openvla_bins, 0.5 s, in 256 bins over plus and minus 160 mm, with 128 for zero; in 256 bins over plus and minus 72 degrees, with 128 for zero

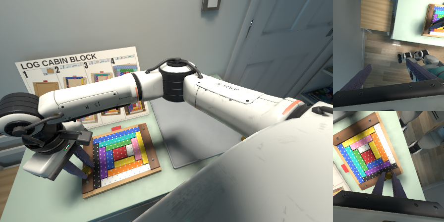R -248 179 442, 0 67 75, -23 73 -65, 25. L -439 256 62, 0 67 74, 82 -42 38, 128. Base. Head -34 48. Camera 524, 0 -67 -74

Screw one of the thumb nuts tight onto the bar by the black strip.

114 148 130 128 125 125 0 128 128 128 128 128 128 255 128 128 128 128 128
